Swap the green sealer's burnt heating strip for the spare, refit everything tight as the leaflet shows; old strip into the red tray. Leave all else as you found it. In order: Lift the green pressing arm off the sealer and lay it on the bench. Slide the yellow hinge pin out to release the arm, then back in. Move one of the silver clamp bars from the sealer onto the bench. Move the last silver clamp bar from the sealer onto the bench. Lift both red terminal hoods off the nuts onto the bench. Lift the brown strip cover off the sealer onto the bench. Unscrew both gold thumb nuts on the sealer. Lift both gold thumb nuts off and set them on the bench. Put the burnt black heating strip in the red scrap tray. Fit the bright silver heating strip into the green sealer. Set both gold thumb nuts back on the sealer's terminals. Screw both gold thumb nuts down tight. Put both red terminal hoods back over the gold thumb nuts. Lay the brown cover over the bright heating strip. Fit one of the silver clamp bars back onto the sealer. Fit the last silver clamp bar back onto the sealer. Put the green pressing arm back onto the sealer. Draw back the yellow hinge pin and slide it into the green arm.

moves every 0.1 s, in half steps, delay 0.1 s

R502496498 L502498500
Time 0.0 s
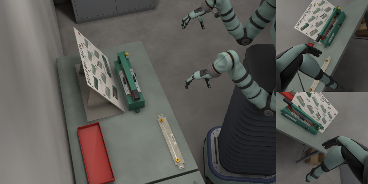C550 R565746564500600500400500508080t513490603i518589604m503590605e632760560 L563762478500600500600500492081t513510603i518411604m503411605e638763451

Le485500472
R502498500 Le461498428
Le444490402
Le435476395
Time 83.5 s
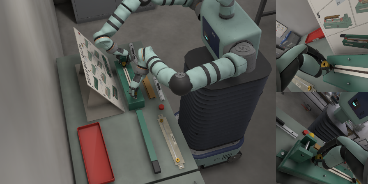C550 R474788545501600500600499503014t512526605i518551606m504554605e502709578 L490788491499600499548501588015t513474604i517446605m503448605e539726450

R502490498500514500500 L504488501500504500500t500491498
R504482499500528500500e494498531 L508480501500510500500
R510480501500538502500e489496553 L514480504500510500500
R520484505500542502500e494490566 L519484509498510500500
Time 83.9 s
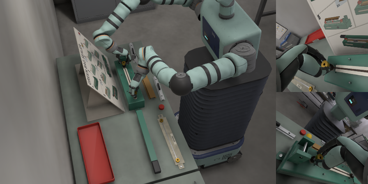C550 R475786544501600501599499488014t512526604i518551606m504553605e501707585 L491786491500600500552501585014t513474604i517445605m503448605e540724448

R539486509500546500500e498484578 L527488512498510500500
R559490514500552500500e505474587 L536494515500510500500
R569492515500562500500e515462585 L542494518500510500500e502468502
R573494513500568500500 L548496518500512500500e500434512
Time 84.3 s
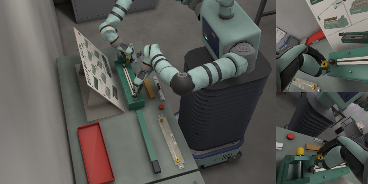C550 R484784546500600501588500452014t512526604i518551606m504554605e503700604 L497784494499600499559501581014t513474604i517445605m503448605e541719448

R563502514498578500500t502509498 L550500519500516498500e500436518
R544514516498590500500 L549504514500518498500e502456512
R525524513500596498500 L541512507500522498500e504488497
R511528509500598498500 L534522500500528498500e509516477
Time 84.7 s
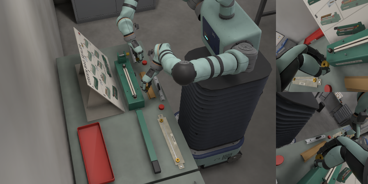C550 R495786550500600500543500410014t513526604i518551606m504553605e509694618 L507785497499600499569502573014t513473604i517445605m503448605e541709450

R505530509500598500500 L527532495500532498500
R505528509500598502500 L521536493500534500500
R505530511502600502500e492502481 L517542490500534500500
R503530510502600502500e482532496 L515542490502534500500
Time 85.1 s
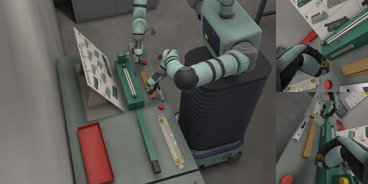C550 R496793551501600500478500402014t513526605i518551606m504553605e510691618 L512792497500600498583501556014t513473604i517445605m503448605e543715445

R504532513502598500500e474570513 L513540490502532500500
R506532513502594500500e470590512 L511536491500528500500e515524478
R504530513502580502500e471576488 L507532495500520500500t500492498i500506499e517528480
R505528509500562502500e477562477 L506528497500514500500
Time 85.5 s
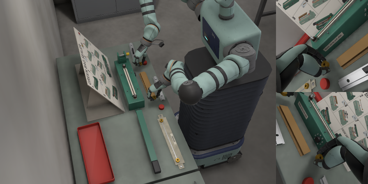C550 R497800554502600500417501444014t513526605i518551606m504553605e505703619 L515802494500600499594501535014t513473604i517445605m503448605e547724438

R506530501500536502500e483560488 L506524497t499494498
R502532500502514502500 L504520499500502500500t500495499i500505499m500501500
R500518500 L502510500
R502506500500500500500t502510497m500497500 Li500504499
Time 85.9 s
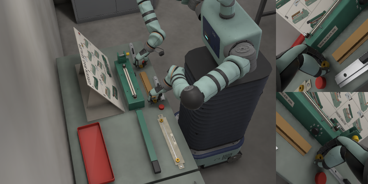C550 R498808555501600501404501472014t513526605i518551606m504553605e501716616 L515808494500600499596501528015t512474605i518446605m503448605e549730436

hold
hold
hold
hold
